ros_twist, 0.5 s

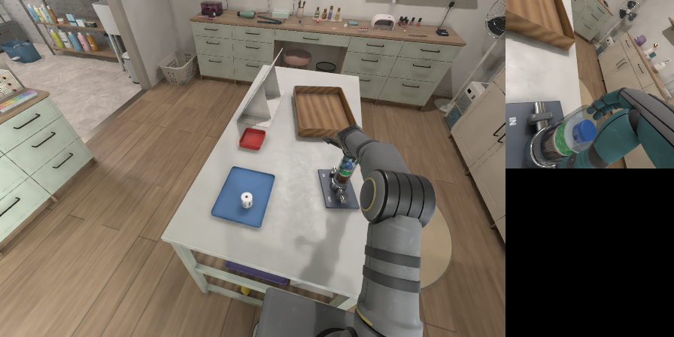R 655 -8 947, -2 2 -100, 78 -63 -3, 65, tips 13 1 104, 18 78 105, 3 78 105. Base. Head 16 48. Camera 16 181 1554, 64 18 -74, 27 -96 0

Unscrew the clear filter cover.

twist: {linear: {x: 0.000, y: 0.001, z: 0.000}, angular: {x: 0.00, y: 0.00, z: -0.68}}
gripper: {position: 0.061}
thumb: {thumb_x: 0.000, thumb_y: 0.001, thumb_z: 0.000}
index: {index_x: 0.000, index_y: 0.000, index_z: 0.000}
middle: {middle_x: 0.000, middle_y: 0.000, middle_z: 0.000}
cmd_vel: {linear: {x: 0.000, y: 0.000}, angular: {z: 0.000}}
head: {pan: 0.00, tilt: 0.00}
